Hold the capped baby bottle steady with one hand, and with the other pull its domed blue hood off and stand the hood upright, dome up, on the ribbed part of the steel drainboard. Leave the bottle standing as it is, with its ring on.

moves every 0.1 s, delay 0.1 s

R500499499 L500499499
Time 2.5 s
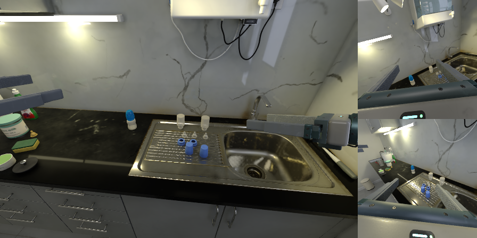C534 R561562342434534567575525561128e644611273 L416537345546512588587510452128e351603267

R496500500 L500502502
R490502503500499498500 L499508506
R475506508499497496500 L498519517499501500500
R459510515498495494500 L497532529497501500500
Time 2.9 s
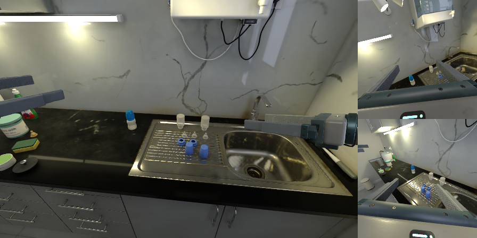C534 R559562342434535567575525561128e643611275 L416538347546512588587510452128e352604267

R445513520497493492500 L496543539496501501500
R438515522497493491500 L495549544496501501500
R437515522498492490500 L495550545496501501500
R437515521498493491500 L495550544496502501500
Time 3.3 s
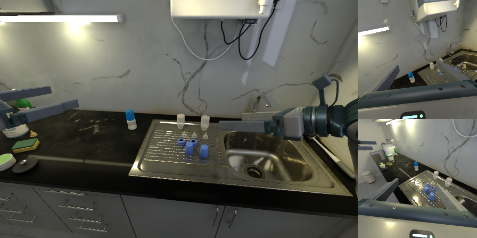C534 R539568350433544560572520566128e631607293 L414554361548517586586509450128e358615266

R437516521498492491500 L496549544496501501500
R437517521497493491500 L497549544497501501500
R437517522497493491500e446492540 L497549545496501501500
R438517522497493491500e446491537 L498550545496501501500
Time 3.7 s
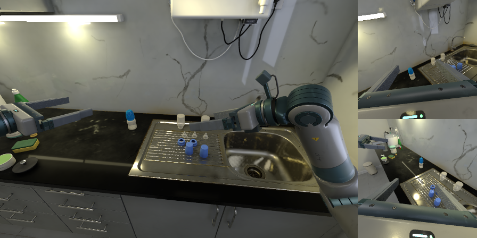C534 R521572356433551554569515571128e619605304 L413568374549520585585507449128e362620267

R438518522498492490500e446491533 L498549545496501501500
R439518522498492490500 L499549545496501501500
R439519522498492491500 L500549545496501501500
R440520522497493491500 L500548545496501501500
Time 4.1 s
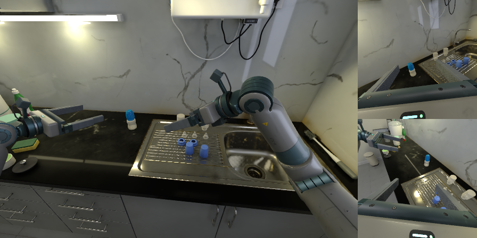C534 R499579365435561545563509577128e598600318 L412586391551525583584506447128e368625272

R440520522498493491500 L501548545497501501500
R440521522498493491500 L501548546497501501500
R440522522498493491500 L502548546496501501500
R441523522498493491500 L503548546496501501500e525505532
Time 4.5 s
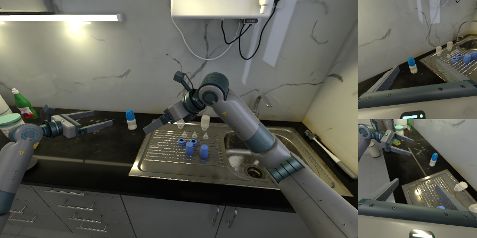C534 R481585371438568539558506581128e585596323 L412601404552528581583504445128e372626277

R442524522497493491500 L505547546496501501500
R442525521497492491500 L507547546496501501500
R443528521497492492500e440485505 L509546546496501501500
R444531521498493492500 L510546546496501501500
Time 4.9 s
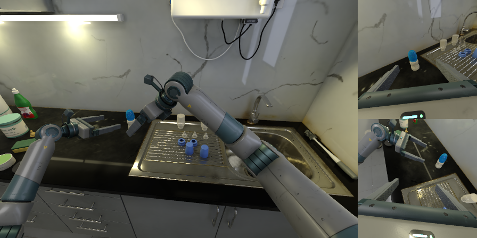C534 R460595380444577530550503587128e563588328 L414619422553533578582502443128e382628289

R449533519498493492500 L513543543496501501500
R456533517499494492500 L515538539
R467529513499495494500 L514529531498500501500
R478523508499497496500 L512520522498500501500
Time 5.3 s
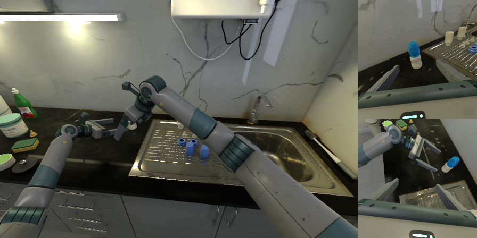C534 R446605385449582524544501590128e549584328 L418632434554536576581501442128e389626298

R489514504500498498500 L509510513
R495506501
hold
R500500499500500500500
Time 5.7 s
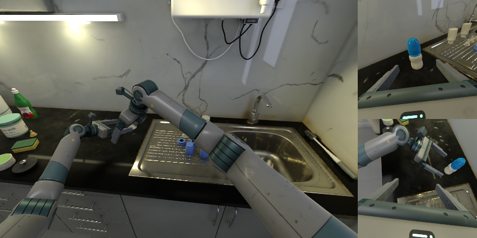C534 R441610387450584523542500591128e541582327 L420636438554538575581500442128e394625303

hold
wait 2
L501498499
R502498498 L501497498
R502497497
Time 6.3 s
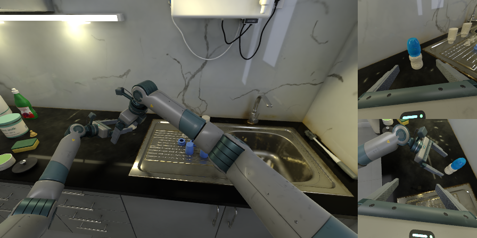C534 R441610387451584523542500591128e541582327 L420636438554538576581500442128e394625304

L501497498
hold
hold
hold
L504501504500500500495
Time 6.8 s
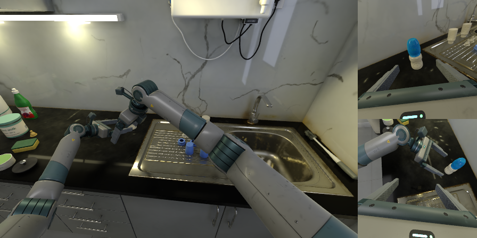C534 R441610387451584523542500591128e541582327 L421636438554538576581500442128e394625304

L508504511500500500485
L514509521
L519512528500500500493
L520514529
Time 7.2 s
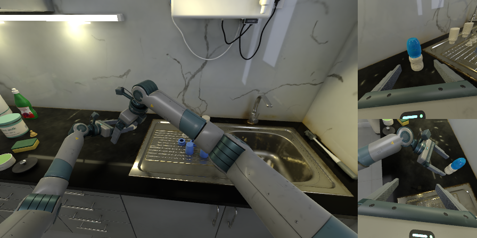C534 R441609387451584523542500591128e541582327 L424638444554537575581500442106e398623309

L519513526500500500495
L516510521
L513507517
L510504512
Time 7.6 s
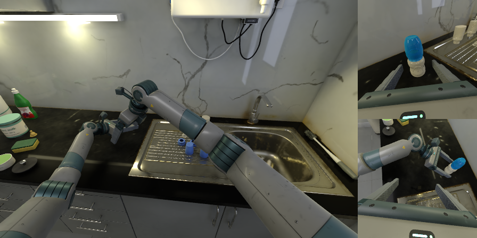C534 R441610387451584523542500591128e541582327 L429642451554537575581500441101e404620315

L507503507
hold
hold
hold
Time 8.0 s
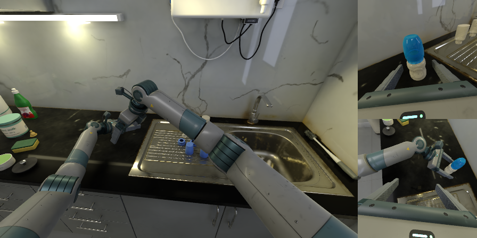C534 R441609387451584523542500591128e541582327 L430644454554537575581500442101e408617319

L501498499500499500460
L501498499500500500460
L502498498500500500460
L501498498500500500460
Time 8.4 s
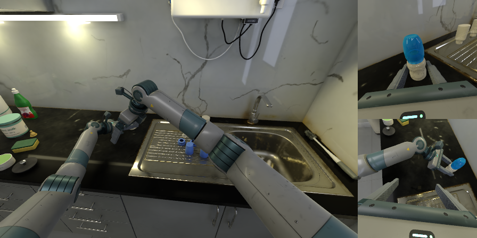C534 R441609387451584523542500591128e541582327 L431644455554537575581500442051e408617319

L501498498500500500490
L501498498500500500490
L501498498500500500490
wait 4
L501494497
L501490494e501502499
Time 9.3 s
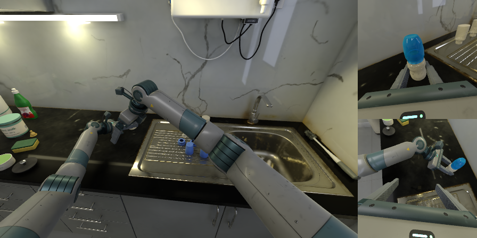C534 R441609387451584523542500591128e541582327 L431644454554538575581500442050e408617319

L502487485
L503486473
L505488457501502500500
R501499499500500500495 L506490445
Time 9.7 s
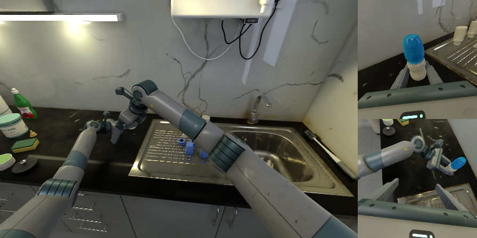C534 R441610387451584523542500591128e541582327 L431641449554538575582500442050e403623312

R498503500 L508494437501503500500e475533450
R496509501500500500489 L508496435500503500500e476530449
R491517503 L508497434500504500500e478526449
R488524505500500500490 L507498434500504499500
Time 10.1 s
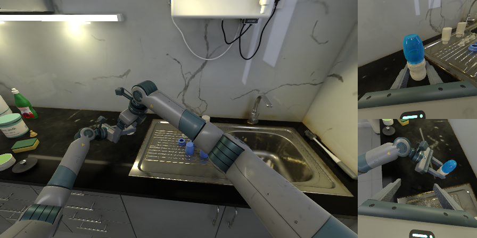C534 R440611387451584522542500591113e540583327 L433639431555538574580501440050e395634295

R485527506 L508499434500504499500
R485528506501500500492 L508501435
R486525506 L508502440500503500500
R488523505501501500496 L506503447500503500500
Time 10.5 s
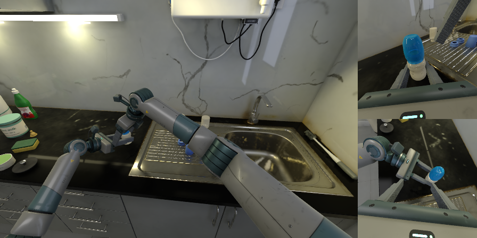C534 R435620390451584522541500591095e534585325 L435639410557538573578500438050e388639277

R490519506 L507505457
R488516503501500501500 L507508466e497509472
R494510503 L503510479
R497506501 L502509488
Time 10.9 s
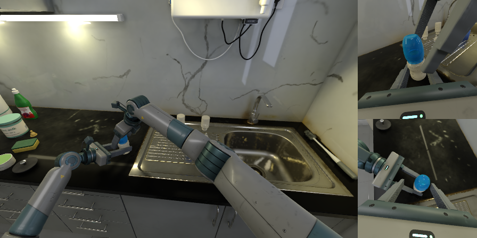C534 R431627391451584523542500591091e530586323 L436642396559538571577500436050e385642267

hold
hold
hold
L501499499
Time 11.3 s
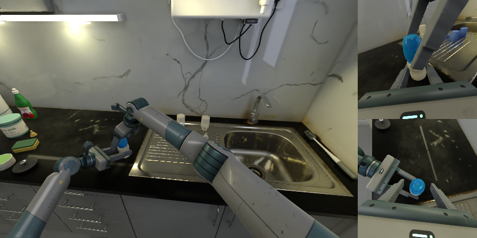C534 R431628392450584523542500591091e529586323 L437644395559538571577500436050e386643266

hold
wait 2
R501499499500500500460
R501499499500500500460
R501498499500500500460
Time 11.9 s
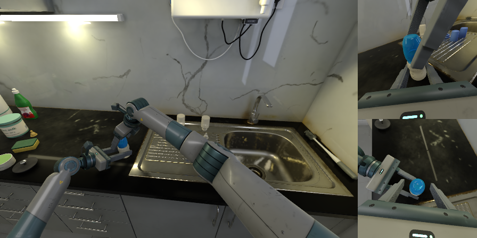C534 R431628392450584523542500591074e529586323 L437644395559538571577500436050e386643266

R501498498500500500460
R501498498500500500490
R501498498500500500490
R501498499500500500490
R501496499 L501501499
R501494499 L501503499
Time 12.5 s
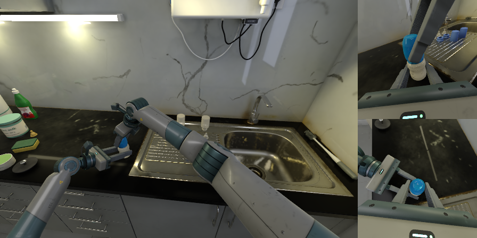C534 R431628392451584523542500591049e529585323 L437644395559538571577500436050e386643266

R501492499 L501505499
R501489498 L501506499
R501485498 L500507498
R502485498
R501487499
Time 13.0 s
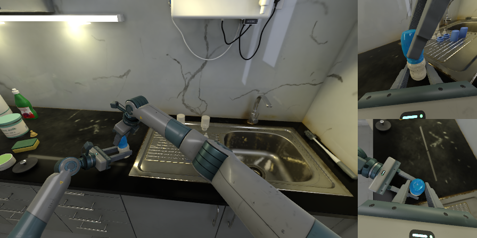C534 R430625392450584523542500591049e529584324 L436644395559537572577501436050e386643266

R501485499
R500484499 L501504498
R501483499 L501503498
R501485499 L501501498
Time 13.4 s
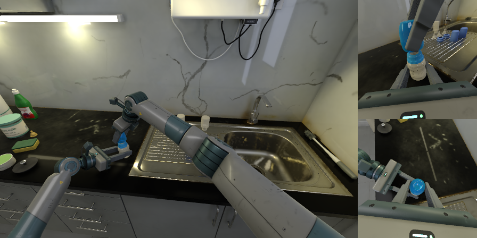C534 R430620392451584523542500591049e529581324 L436644395559537572577500436050e385643266

R501488499 L501500498
R501492499
hold
hold
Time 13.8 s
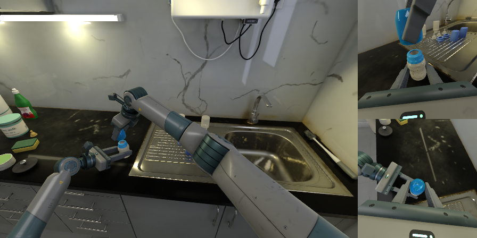C534 R431617392451584522542500591049e529579324 L437644395559537571577500436050e386643266

hold
hold
R508498500500501500500e503504499 L501496500
R518497501500502500500e512508502 L500492503
R536496504500504500500 L499488513
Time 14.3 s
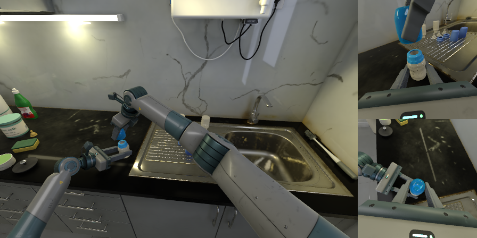C534 R432617392451584523542500591049e531580325 L437644395559538571577500436050e386643266

R553497507500506500500 L498486524500499500500
R564500508500508500500 L497488540
R569504509500508501500 L496491552500498500500
R568510508500508500500 L495494560500497500500
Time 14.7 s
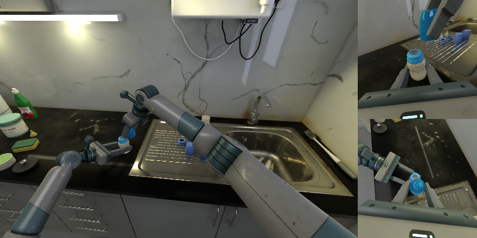C534 R448616395452584527548500588049e547586327 L436640404559538571577500436050e387639277

R567516508499508500500e551525497 L494496562e524484555
R563525507499508500500 L494497563501496501500
R558534507499509500500 L495498563
R549542506500508500500 L495499563500496501500
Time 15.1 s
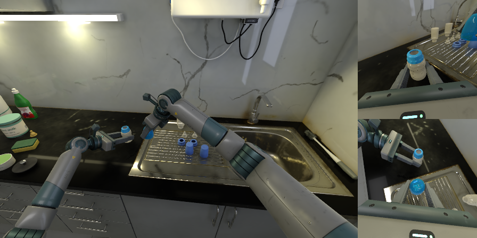C534 R469622397455584530556500583049e564595326 L433639424557537573579500438050e394634294

R538546504500508500500 L495500562
R526547502500506499500 L495502557500497500500
R516544501500505499500 L495503551500497500500
R509537500 L496506540
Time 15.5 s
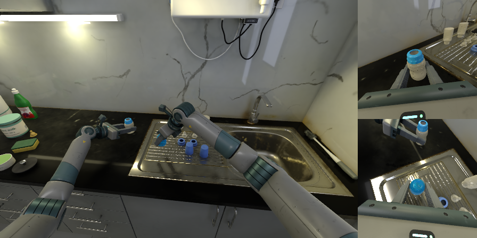C534 R480637399457584534563500578049e571604321 L431640444556537574580500440050e402624311

R505530499 L497508530500498501500
R503521499 L499509518
R501514499 L501508509
R501507499 L501505503
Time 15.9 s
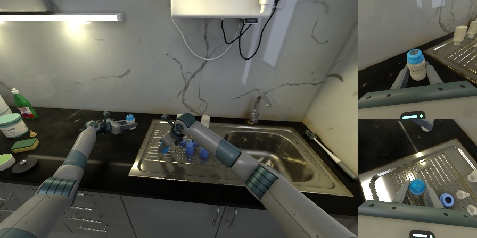C534 R482646399459584535564500577049e572607320 L430643453554537575581500442050e406618318

hold
hold
hold
hold
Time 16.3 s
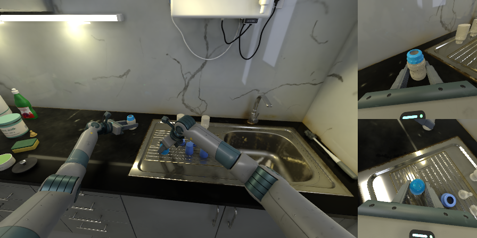C534 R482648399459584535564500577049e571608319 L430644455554537576581500442050e408617319

hold
hold
R501500499
hold
R500501499
hold
R500501499500501500500
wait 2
R501499499500500500500
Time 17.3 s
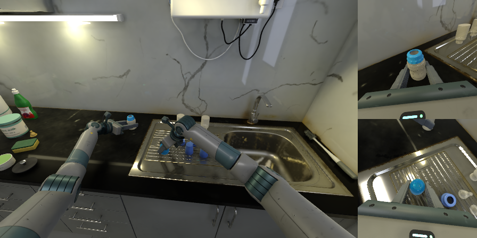C534 R482648400459584535565500576049e571609319 L430644455554537576581500442050e408617319

hold
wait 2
R501499499500500500526 L501500498500500500530
hold
hold
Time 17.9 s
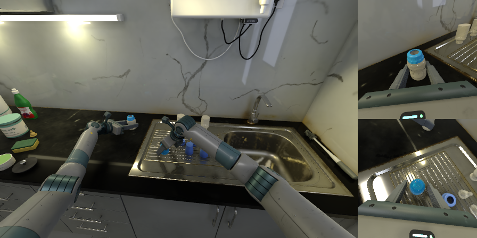C534 R482648399459584535565500576075e572609319 L430645455554538575581500442080e408617319

L501497498
R501496498500500500508 L500496496500500500523
R503492497 L496493491
R506483495500500500509 L490489484500500500508
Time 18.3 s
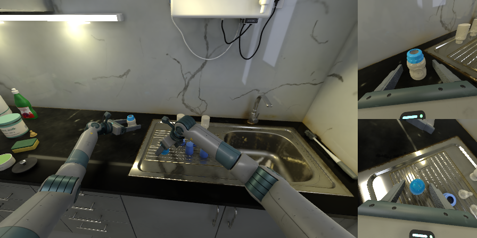C534 R482648399459584535565500576083e572608319 L430644454554538575581500442103e407618318

R511469490 L481480472
R515457486500500500509 L474471462500500500508
R518449483 L471464456
R519448483500500500507 L472461456501501500507
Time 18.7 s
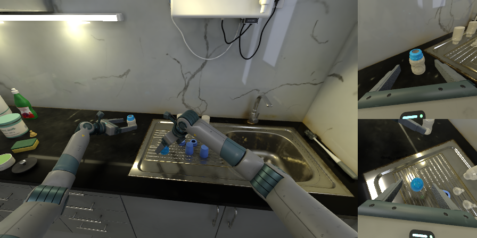C534 R486636396459584535565500576101e577605320 L423637444553538576582500442119e396622308

R518452484 L476461462e468502474
R516459487 L481465469e476499481
R512470489 L487472479
R509480493 L492480486500500500500
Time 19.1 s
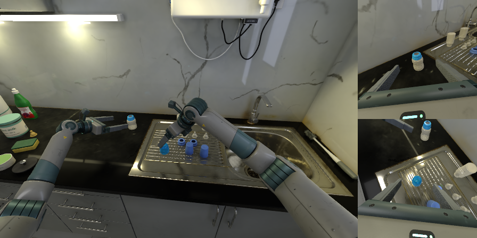C534 R491623392459584535565500576108e583599322 L415626434554537576581501442126e386623300

hold
R503496497500500500503
R501498498
hold
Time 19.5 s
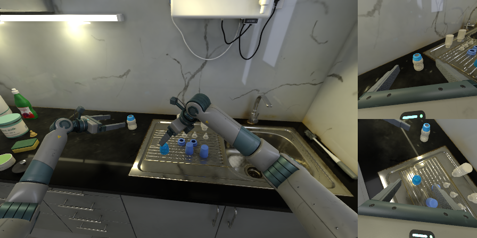C534 R492620391459584535565500576111e584598322 L414623432554537576581500442126e385622299

hold
hold
hold
hold
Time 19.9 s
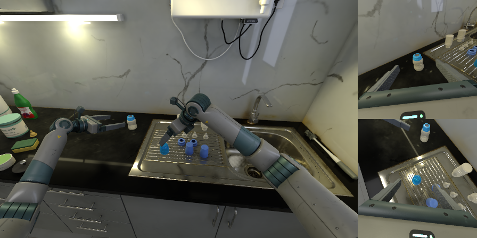C534 R492620391459584535565500576111e584598322 L414623432554537576581500442126e385622299

hold
hold
hold
hold
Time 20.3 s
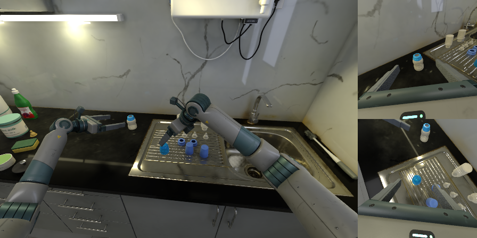C534 R492620391459584535565500576111e584598322 L414623432554537576581500442126e385622299

done
